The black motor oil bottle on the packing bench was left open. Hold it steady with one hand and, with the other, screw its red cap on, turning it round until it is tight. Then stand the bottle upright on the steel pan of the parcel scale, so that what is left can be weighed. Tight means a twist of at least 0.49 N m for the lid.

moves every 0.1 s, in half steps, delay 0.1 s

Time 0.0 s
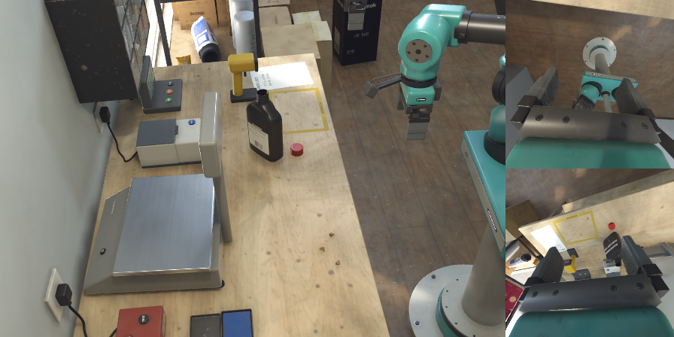C543 R560685588499600500496500400094 L576693482500600500504500600094

hold
R498506498500498500500 L496504504500506502500
R496514494500494498500 L488508510500512506500
R492524490500490498500 L481516517500522512500
R490532488500486500496 L475522523503532516500
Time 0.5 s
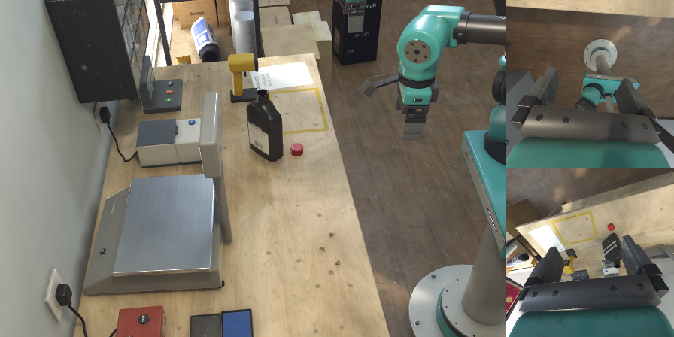C543 R559688587500600500500500400094 L574695484495600501514500599094

R487540487500482500500 L469528531505538520500
R483548483500480500497 L461534538507544524500
R481554479500478500500 L460536540511544526500
R479564475500472500497 L456538544513546527500
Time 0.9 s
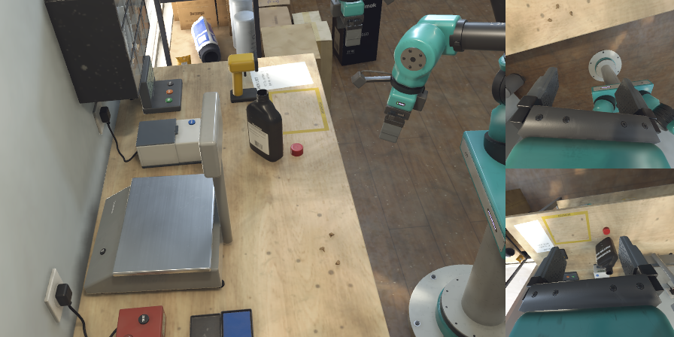C543 R556699584500600500515500401087 L566702492480597510544500590094

R479568475500472500500 L456538548515544527500
R477568475500472500500 L452542552519542527500
R475568475498470500500 L450544556525540527500
R475570475498470500495 L446548560529540527500
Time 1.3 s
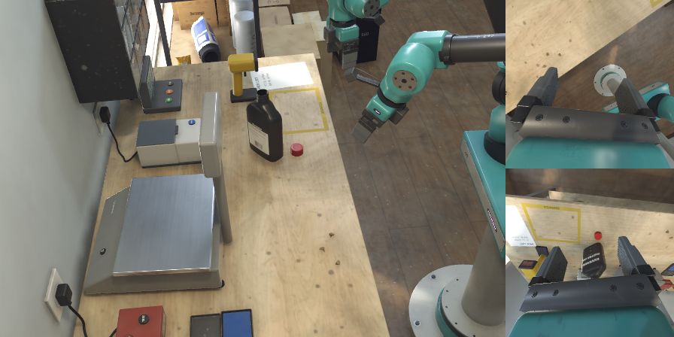C543 R551714578500600500537500407084 L556711504468589533571500571094

R479566477500472500500 L446548562531534525500
R479562477500474500500 L446548560531526523500
R479560477500476500497 L446546560533522523500
R481554479500476502500 L448544558533516523500
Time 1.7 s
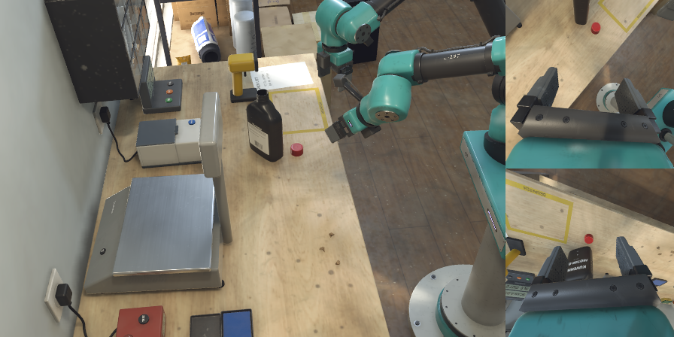C543 R546728573501600500555500417076 L544721517463572559584500554094

R483554481500476502500 L446544560535512521500
R485552483500478500500 L446544558535508521500
R483550481500480500500 L444544556535502521500
R483544483498482500496 L448540554535496519500
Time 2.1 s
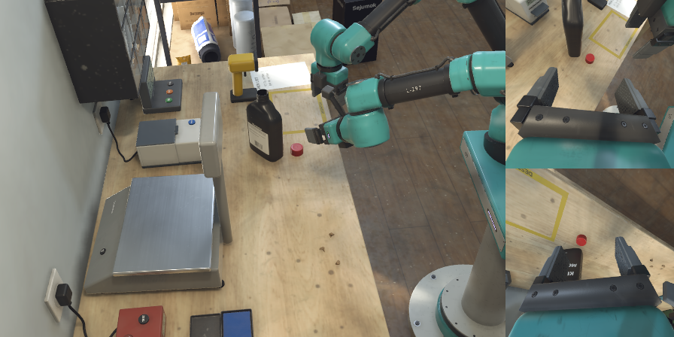C543 R542739569500600500569500427076 L533731530457549576587501549094

R485542485498482500500 L446540552533492519500
R489534486500484500500 L450538548531488519500
R490534488500486500500 L450538546531486519500
R488532488500488500500 L452534542529484519500
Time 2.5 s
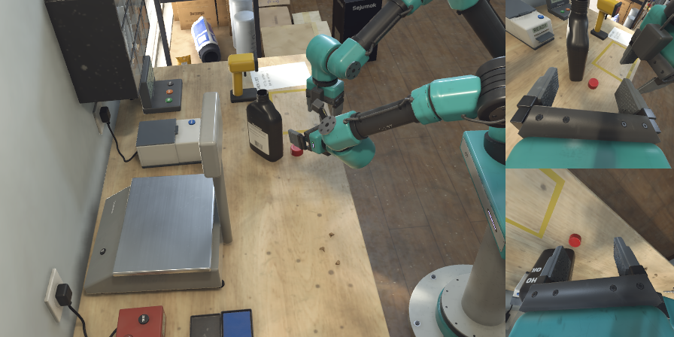C543 R539748565500600500577500437072 L522740541446525580583500556094

R490528490500488500500 L456530538527482519500
R494520492500490500497 L467522525519484515500
R496514496500494500500 L479514515512490510500
R498508496 L490506506
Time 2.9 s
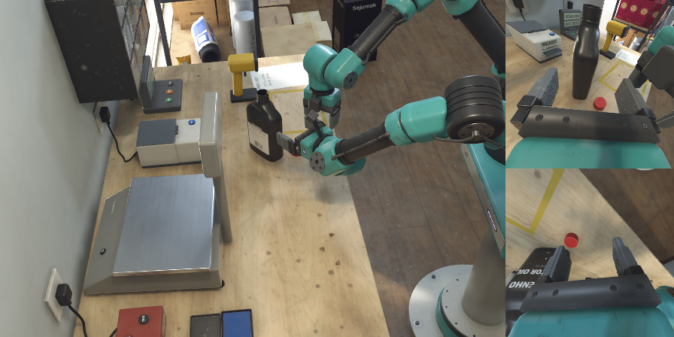C543 R538752564500600500582500442069 L515745547436510577577501564094

L496504502504498502500
hold
hold
L487502513
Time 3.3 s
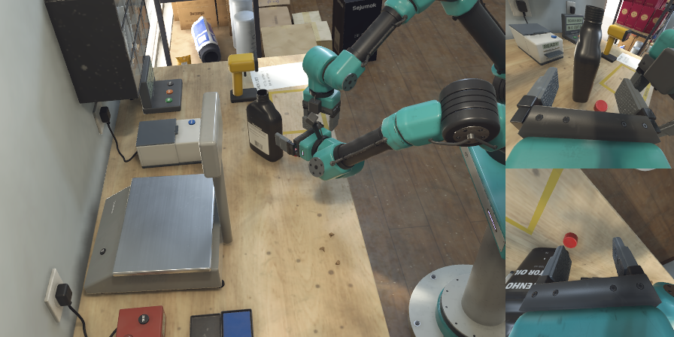C543 R537753563500600500582500442069 L515746547435507576576500565094

L473506527500500500494
L462510542
L454512550500500500491
L450512552
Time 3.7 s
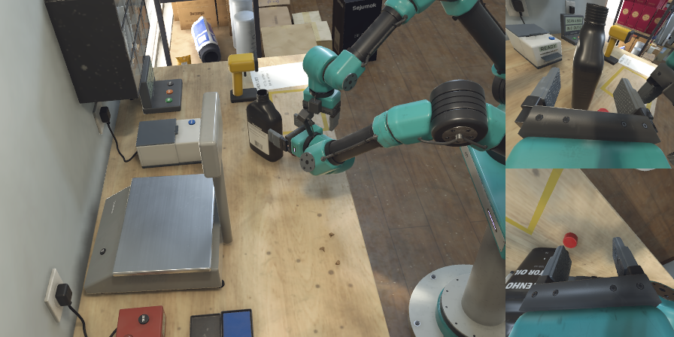C543 R537753563500600500582500442069 L507748556436507576576500565084

L452510548
L463508536
L475506525
L489502514
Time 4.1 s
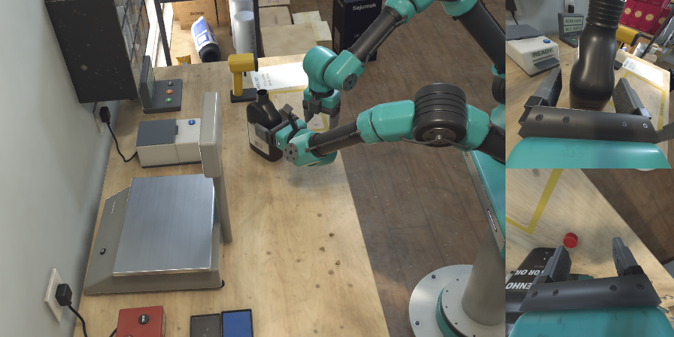C543 R537753563500600500582500442069 L499750564436507576576500565084

L496500504
hold
L500502498500500500460
L500500498500500500460
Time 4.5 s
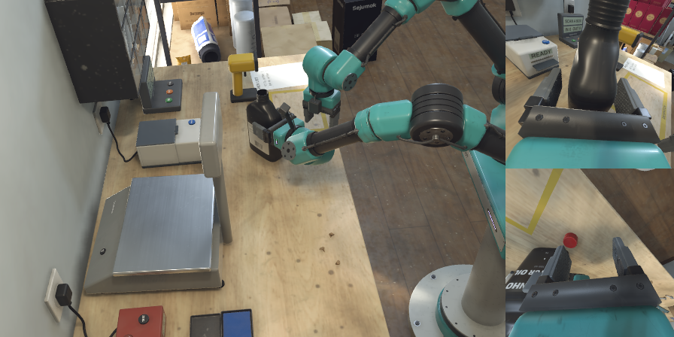C543 R537753563500600500582500442069 L498750565435507576576500565079

L500500500500500500460
L500500500500500500460
L500500500500500500460
L500500500500500500490
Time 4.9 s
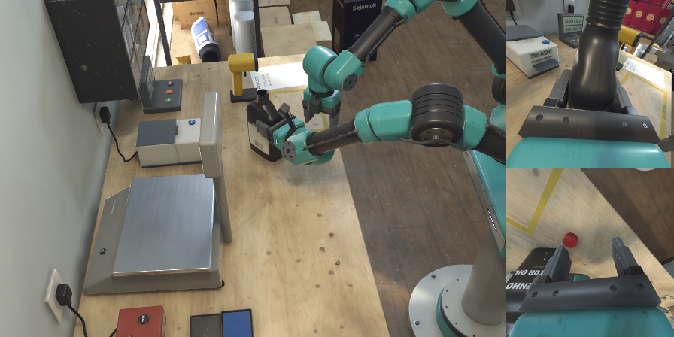C543 R537753563500600500582500442069 L498750565435507576576500565055

L500500500500500500490
L500500500500500500490
L500500500500500500490
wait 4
L502490500
L502478496
L507466486
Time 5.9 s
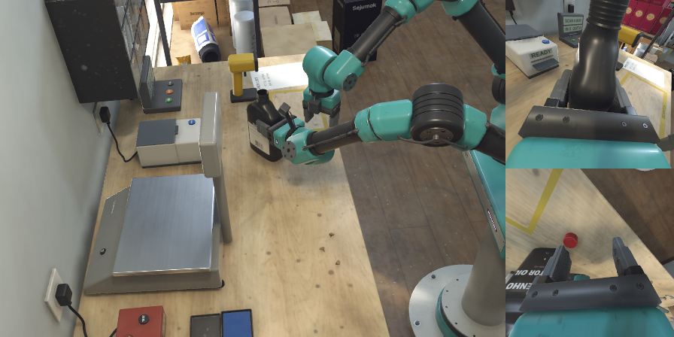C543 R537753563500600500582500442069 L498750565436507576576500565055

L511464472
R500500500 L516474457
R498502500 L522486445
R486512501 L527494435
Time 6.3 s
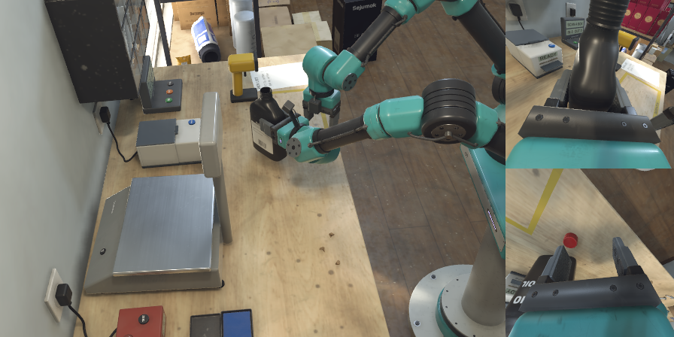C543 R537753563500600500582500442069 L502744556435508576576500565055

R472526501 L531496427
R458540502 L533498425
R446548502 L531498427
R440556502 L527500435
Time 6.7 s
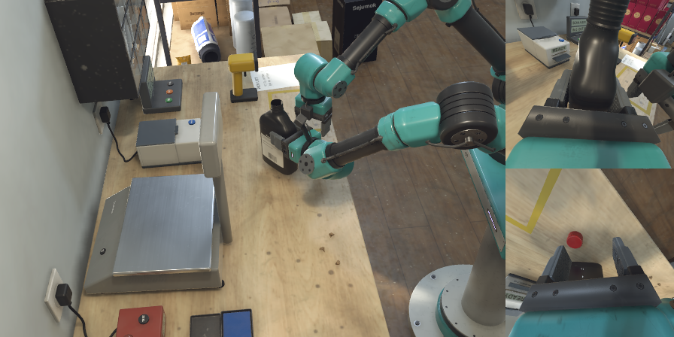C543 R528761564501600500582500442069 L509744539435508576576500565055

R444560502500500502493 L522504447
R460564502 L515514463
R476566501500500500492 L509522478
R490554500 L504524492
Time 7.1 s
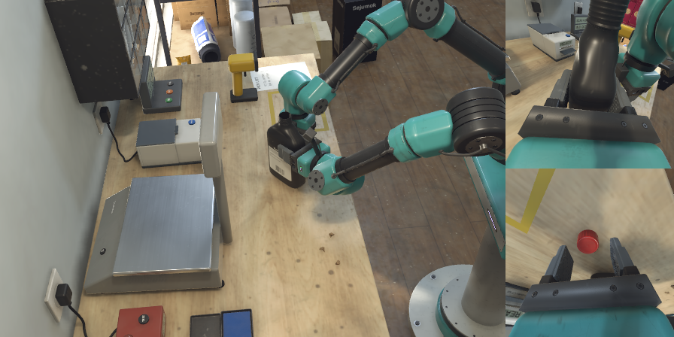C543 R520773565500600500582500442058 L512747531435507576576500565055

R498536500 L500516496
R500518500 L500506498
hold
L500500500
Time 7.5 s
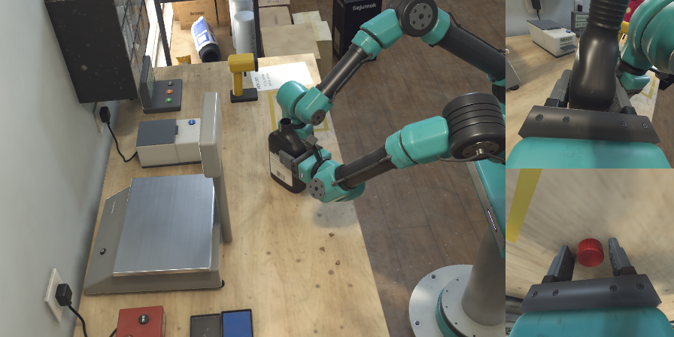C543 R519780564500600500582500442058 L513750530436507576576500565055

R500498500500500500460
R500498500500500500460
R500500500500500500460
R500500500500500500460
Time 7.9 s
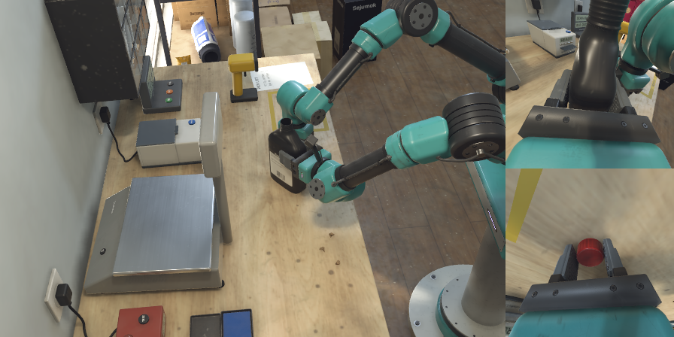C543 R519780564500600500582500442039 L513750530436507576576500565055

R500500500500500500490
R500500500500500500490
R500500500500500500490
hold
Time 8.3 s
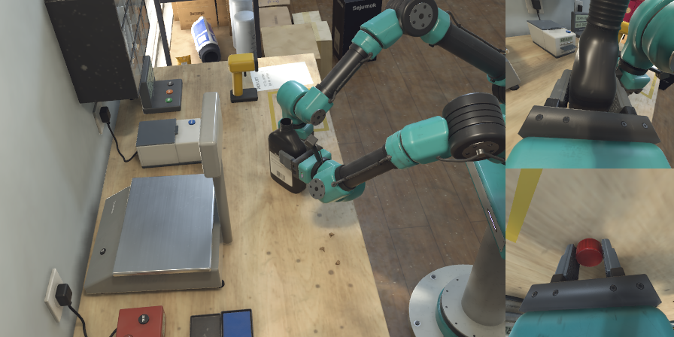C543 R519780564500600500582500442039 L513750530435507576576500565055

hold
hold
hold
R500482500500498500500
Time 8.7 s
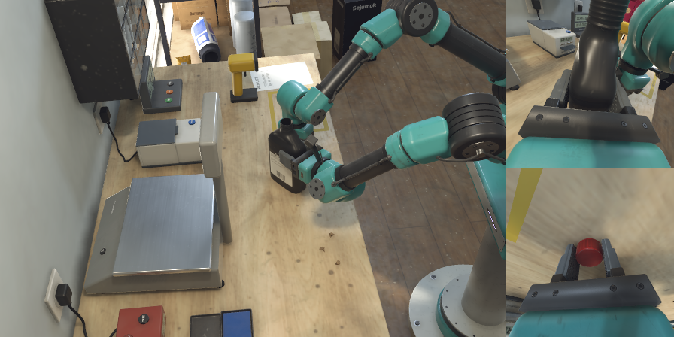C543 R519780564500600500582500442039 L513750530435507576576500565055

R500460500500496500500
R500438496500484500500
R502426492500470500500
R502420490502456500500
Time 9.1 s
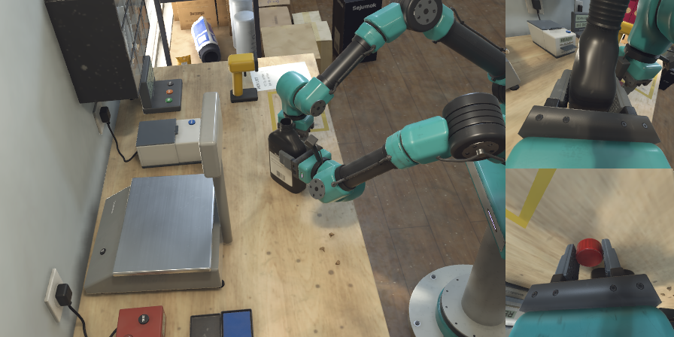C543 R519770564500600500587500450039 L513750530435507576576500565055

R500416488502448498500
R499416486502444498500
R501416486502444500500
R502414488502442500500
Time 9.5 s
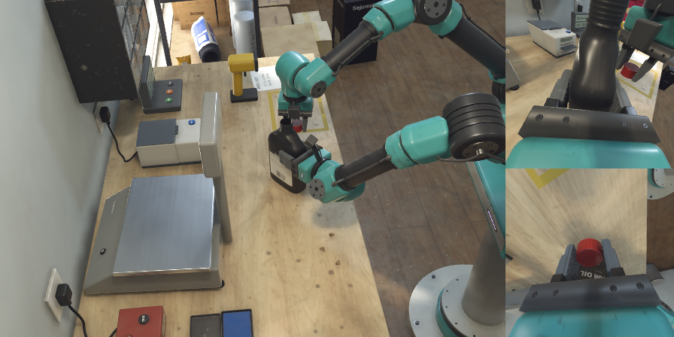C543 R519751561500600502599500487039 L513750530435507576576500565055

R499416486502442500500
R499418486502444500500
R499424486502444500500
R501428482502444502500
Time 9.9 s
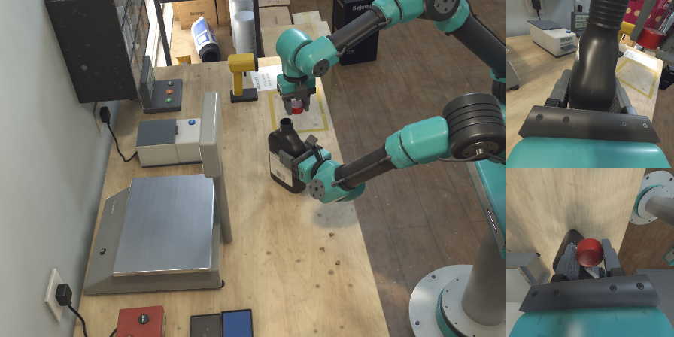C543 R519731558499600504594500535039 L513750530435506576576500565055

R501438480504444502500
R501448476504444502500
R499458472502446504500
R499466468502444504500
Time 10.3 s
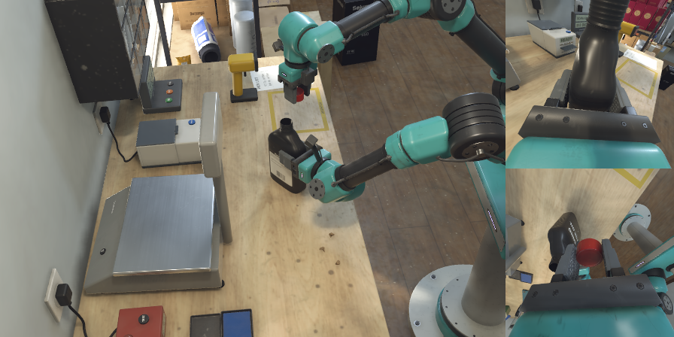C543 R519719553494600505571500571039 L513750530435506576576500565055

R501476466504444504500
R500486462504444506500
R500492458502444508500
R500500456500446508500
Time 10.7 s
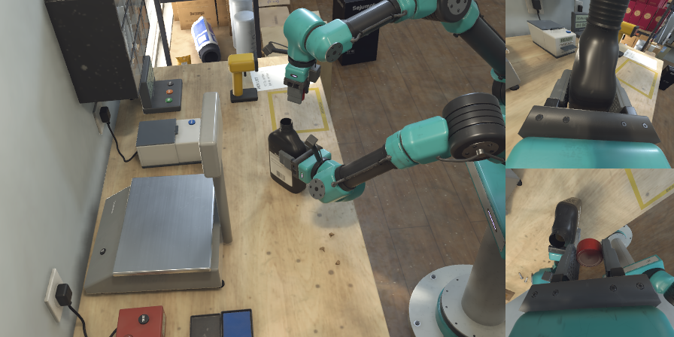C543 R519715544488599505534500594039 L513750530435506576576500565055

R500506456500448508500
R500506458500452508500
R501506466500460506500
R501504476498470504500
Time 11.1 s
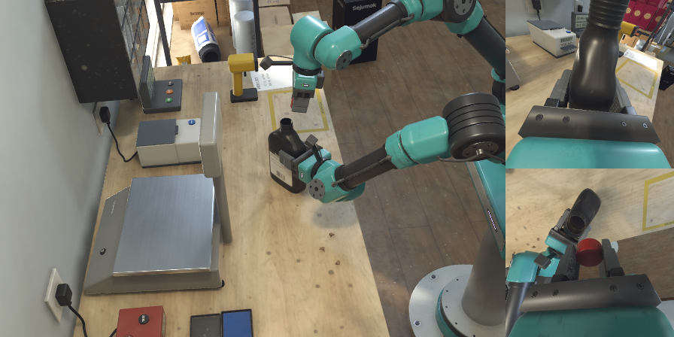C543 R519716536482598501502500600039 L513750530435506576576500565055

R501504484498482504500
R502500492500492502500
R500500496500496500500
R498500500500498500500
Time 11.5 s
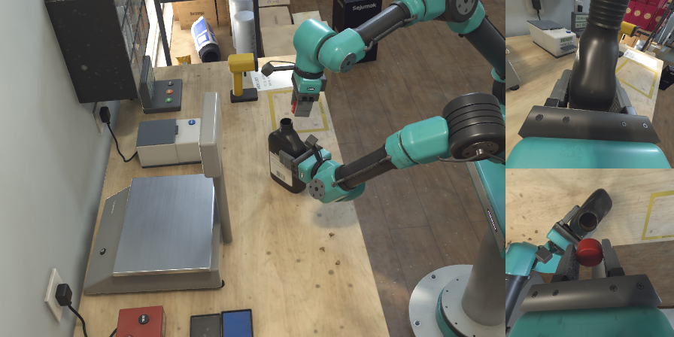C543 R519716533480598498489500599039 L513750530435506576576500565055

R500500500
hold
hold
R490510502
R482520503
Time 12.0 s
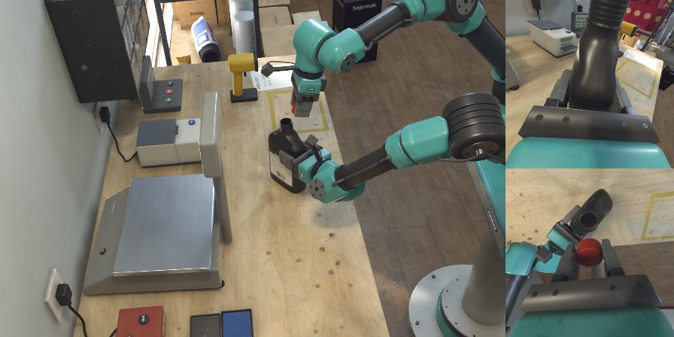C543 R519716533480598498489500599039 L513750530435506576576500565055

R478526501
R476524499
R478522497
R484514499
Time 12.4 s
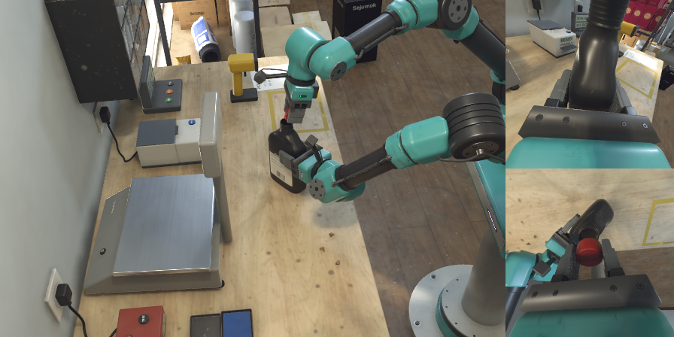C543 R514722533480598498489500599039 L513750530435506576576500565055

R488510498
R490508498
R492504498
R490502500500500498500
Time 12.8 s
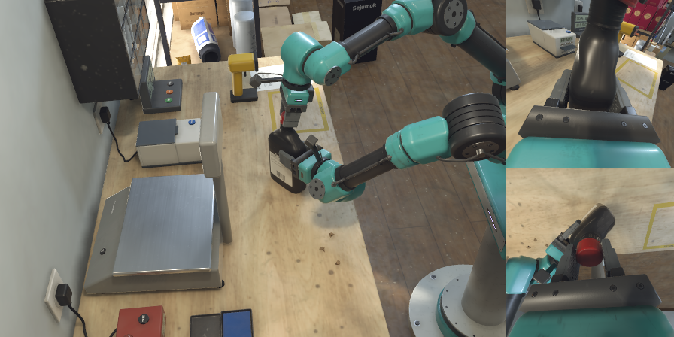C543 R511724533480598498489500599039 L513750530435507576576500565055

R492502498502500492500
R494504498501500484500
R496504498501500480500
R498506500503500480500
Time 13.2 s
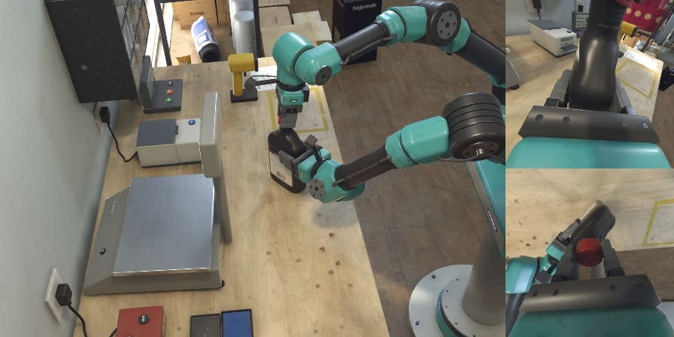C543 R510724533489599499489500599039 L512750530435507576576499565055

R500506500503500484500
R502506500502500490500
R504506500
R504504502
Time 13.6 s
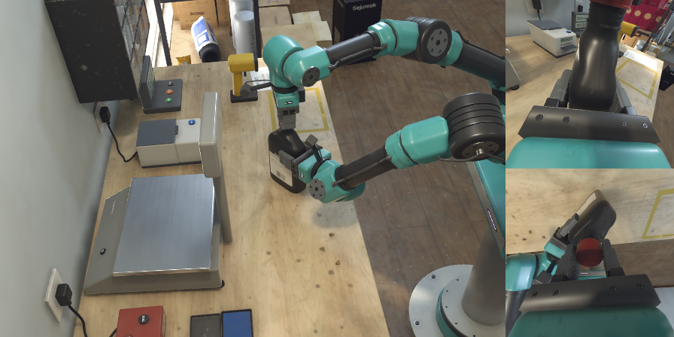C543 R511726533500600500489500599039 L513750530435507576576500565055

hold
hold
hold
R500506500
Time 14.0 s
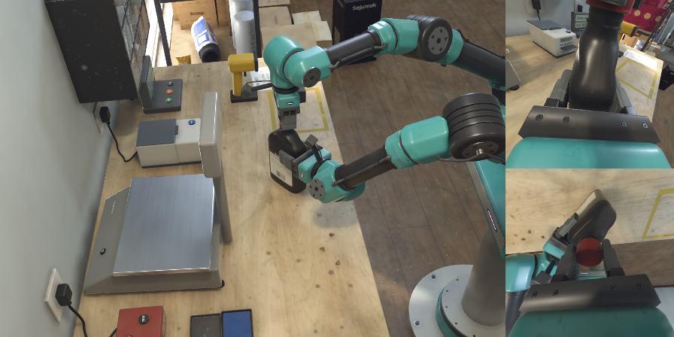C543 R511726533500600500489500599039 L513750530435507576576500565055

R500512500
R500512500500506500500
R500508500500514500500
R500506498500534498500
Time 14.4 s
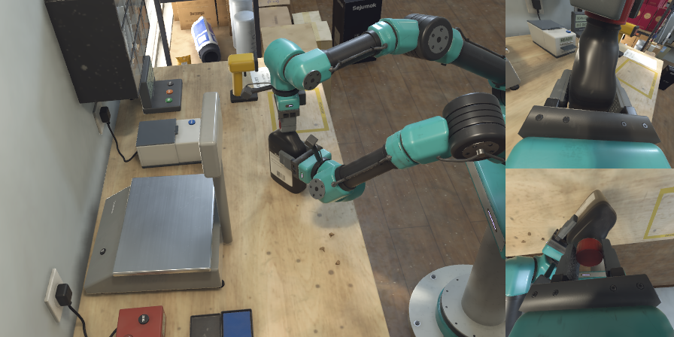C543 R511728533499600500492499600039 L513750530435507576576500565055

R500506498500558498500
R500506498500580498500
R500506498500596500500
R498506498500602500500
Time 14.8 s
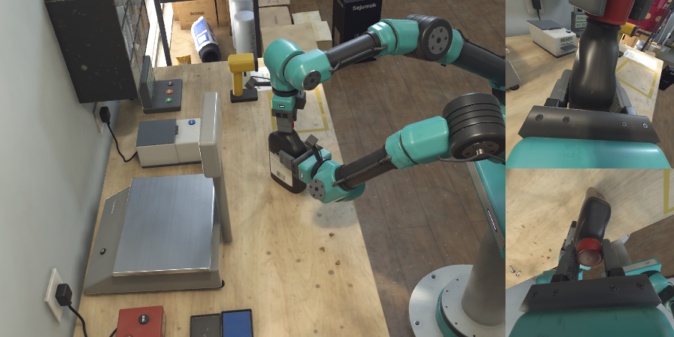C543 R511728533499600501549500587039 L513750530435507576576500565055

R498506498500604500500
R498506498500606500500
R498506498500604500500
R496506500500602500500
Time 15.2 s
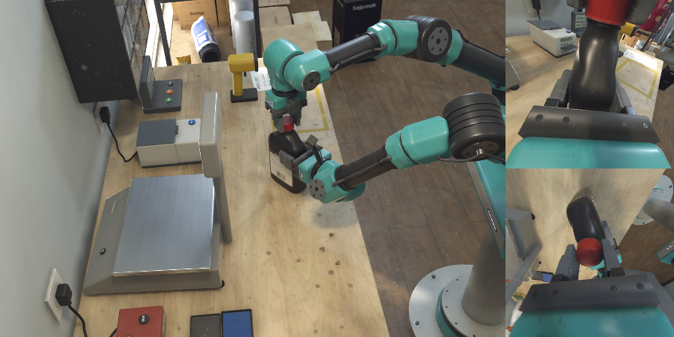C543 R511728532500600500593500537039 L513750530435507576576500565055

R496506500500604500500
R496506500500604500500
R496506500502602500500
R496506502502602500500
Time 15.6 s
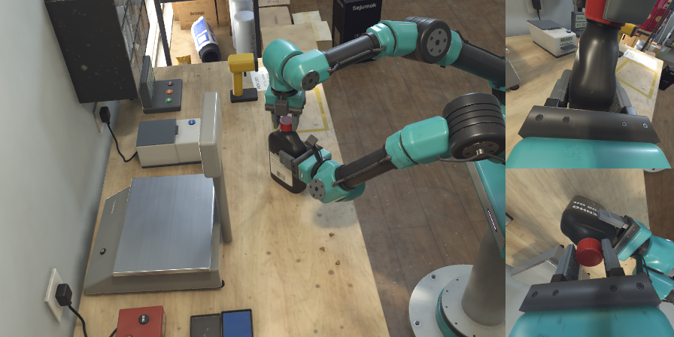C543 R510728532500600500588500453039 L513750530435507576576500565055

R498506502502604500500
R498506502502604500500
R498506502502606500500
R498504504502604500500
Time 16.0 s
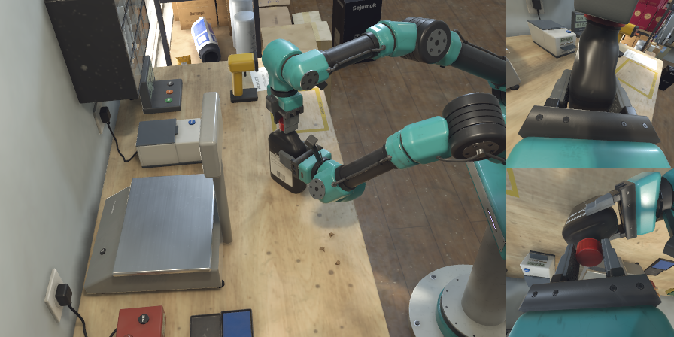C543 R510728533500600499529499404039 L513750530435507576576500565055

R500504504502604500500
R500504502502604498500
R500504502502604498500
R500504504502602498500
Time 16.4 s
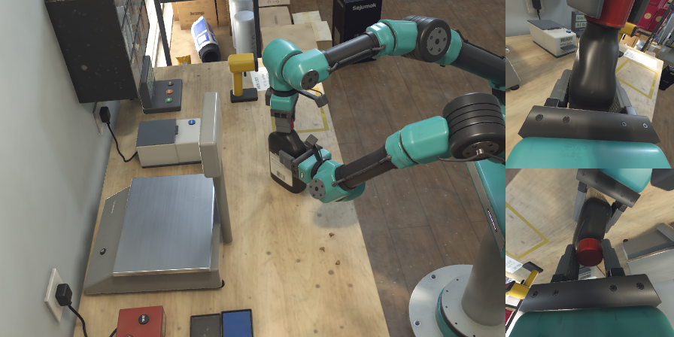C543 R510728533499600499462499408039 L513750530435507576576500565055

R502504504502604498500
R502504502502604498500
R502504502502602498500
R502504502502602498500
